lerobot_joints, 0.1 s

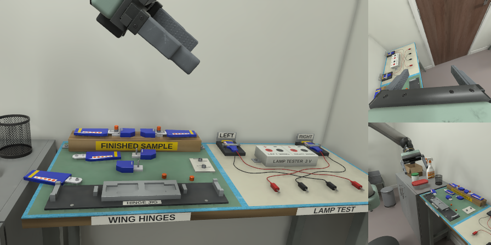R joints 24 3 -2 123 -68 56 -57, 357 -339 332, -8 -81 -58, -97 20 -14, 110. Torso joints 516. Base. Camera -26 -258 356, 93 -21 -30, -19 -98 9
{"j1.pos": 23.5, "j2.pos": 3.0, "j3.pos": -1.9, "j4.pos": 123.0, "j5.pos": -67.8, "j6.pos": 55.6, "j7.pos": -57.1, "grip.pos": 100, "t1.pos": 515.7, "forward.pos": 0.0, "left.pos": 0.0, "turn_left.pos": 0.0}

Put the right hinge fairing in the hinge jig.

{"j1.pos": 23.3, "j2.pos": 4.3, "j3.pos": -1.7, "j4.pos": 122.4, "j5.pos": -67.4, "j6.pos": 55.2, "j7.pos": -57.0, "grip.pos": 64, "t1.pos": 515.7, "forward.pos": 0.2, "left.pos": 0.0, "turn_left.pos": 0.0}
